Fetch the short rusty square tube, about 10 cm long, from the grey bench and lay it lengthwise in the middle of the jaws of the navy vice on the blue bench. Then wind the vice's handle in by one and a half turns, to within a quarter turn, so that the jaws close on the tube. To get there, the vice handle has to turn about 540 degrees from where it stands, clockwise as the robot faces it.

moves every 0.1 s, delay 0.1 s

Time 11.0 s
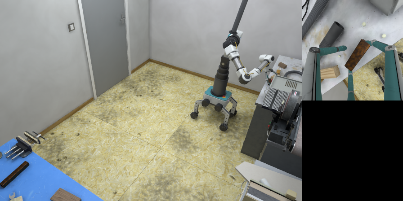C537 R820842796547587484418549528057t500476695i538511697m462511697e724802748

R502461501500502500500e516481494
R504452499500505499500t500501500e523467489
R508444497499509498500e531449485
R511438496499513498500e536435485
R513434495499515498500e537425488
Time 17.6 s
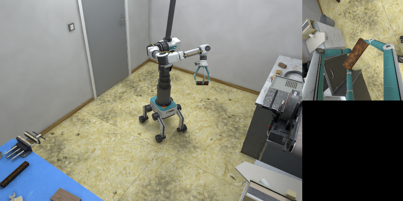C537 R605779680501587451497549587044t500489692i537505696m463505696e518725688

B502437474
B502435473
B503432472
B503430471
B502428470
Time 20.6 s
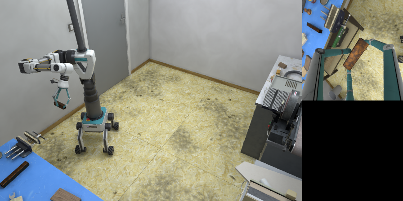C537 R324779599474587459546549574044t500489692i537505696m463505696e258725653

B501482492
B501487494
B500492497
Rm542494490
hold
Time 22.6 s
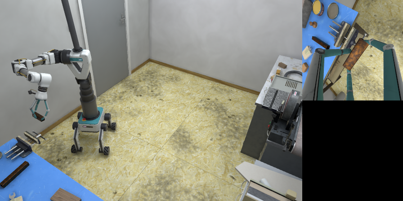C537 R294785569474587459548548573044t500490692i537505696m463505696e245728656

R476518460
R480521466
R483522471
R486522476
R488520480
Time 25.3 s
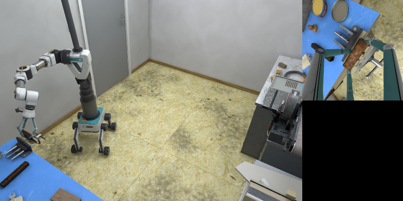C537 R279803543474587458547549573044t500490692i537505696m463505696e253739651

R501506501
R501506501
R501505502
R501505502m542494491
R501505502
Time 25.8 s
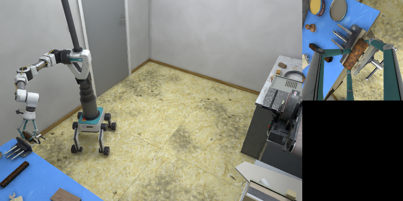C537 R279807543474587458547549573044t500490692i537505696m463505696e253741651

R501505501
R502505501
R501505501
R501505502
R501504502
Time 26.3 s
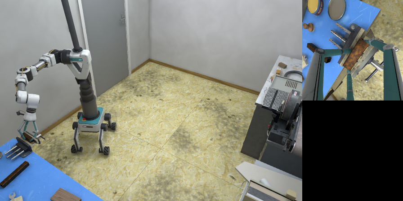C537 R279810543474587458547549573044t500490692i537505696m463505696e253742651

R501504502
R501498502
R501498501i458492491m541492491
Rm541492490
hold
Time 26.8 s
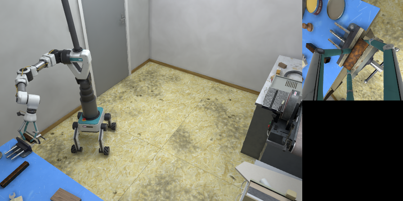C537 R279811543474587458547549573044t500489692i537505696m463505696e253743651

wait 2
Ri461490491m539490491
R500498500i481495498m519495498
R499497498t500500499i500500501m500500501
R498497496t500499500i501501501m499501501
R497497495500500501500t500499500i499500500m501500500
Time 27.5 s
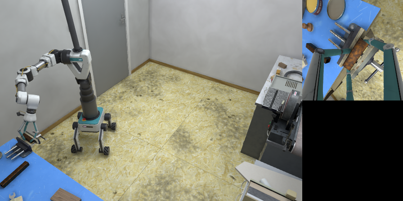C537 R279811542474587458547549573048t500489692i540505697m460505697e253743650

R496497495i498499500m502499500
R495497495t500498501i498498500m501498500
R495497495t500488503i500502501m499502501
R496498495t500484504i499504501m501504501
R496499495t500479504i502509502m498509502
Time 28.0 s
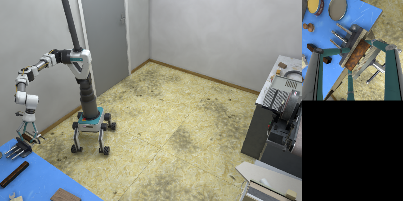C537 R278810541474587459547549574057t500481695i541514697m459513697e255743650

Rt500486503i499508502m501508502
R498499498t500485503i503511502m497511502
Ri502508501m498509501
R500497500t500488501i507509500m493510500
R501496500t500493500i506505500
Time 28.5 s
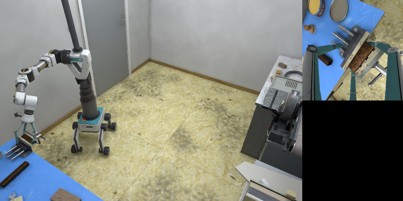C537 R277810539473587459547549573087t500457700i544529700m455529700e256743650

R501496500t500490500i511507499m489507499
R501496500t500493500i509505499m491505499
R500495500t500489500i513506499m486507499
R500495499t500487500i516507499m484508499
R500492500t500486500i515506499m482509498
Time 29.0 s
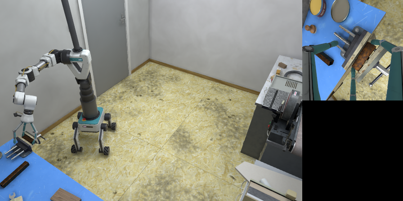C537 R276809538473587458547549573121t500441700i560538699m440537699e257743650

R501488502i504500500m486507498
R502480504i497497501m492504499
R504473506i494496501m498500500
R507468511498500502500i495497501m508494502
R512466518496500503500i495497500m512492502
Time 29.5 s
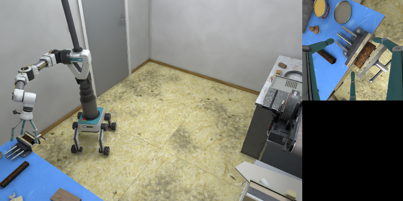C537 R277804539473587458547549573144t500430700i566539700m423545698e256740650

R516468524494501504500m511493501
R518470527493501505500m507496500
R517475526493501505500i499499500m505497500
R516479523494500505500
R510486516496500503500
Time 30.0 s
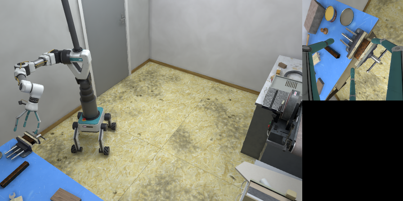C537 R282790548468581451544559568129t500430700i561536700m438536699e250732653

R506493509
hold
hold
R501498501
hold
Rt500507503i497498502m503498502
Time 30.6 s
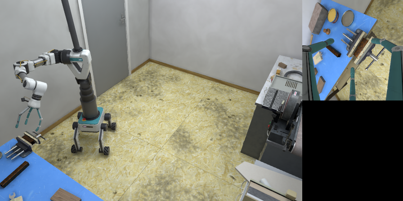C537 R284787551466579449543561566128t500430700i561535700m439535699e248730654

Rt500542510i477489507m522487507
Rt500580507i458481512m539477512
Rt500608489i448477511m548471511
Rt500603466i456480505m536478506
Rm526485500
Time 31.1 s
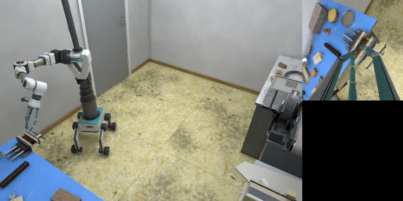C537 R284787551466579449543561567035t500511708i524519712m473515712e248730654

Rt500532478i489494499m513492499
Rt500506495m507496498
Rt500487509i492493489m504500490
Rt500455522i504497467m498504468
Rt500433525i512500443m491509445
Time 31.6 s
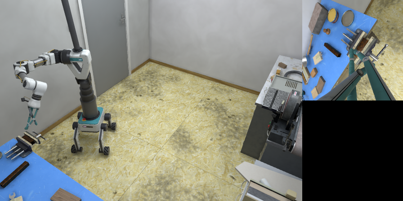C537 R284787551466579449543561567041t500568681i497506708m501494706e248730654

Rt500443513i513501444m485514447
Ri512502466m486512469
Rm497507485
Rt500494500i504502497m498502497
Rt500497500
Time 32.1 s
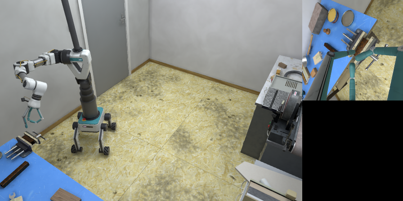C537 R284787551466579449543561567009t500503700i512508648m486506647e248730654

R505501504498500501500
R511505510494500504500
R518510517490500506500
R525514523487500509500
R529518526485500510500
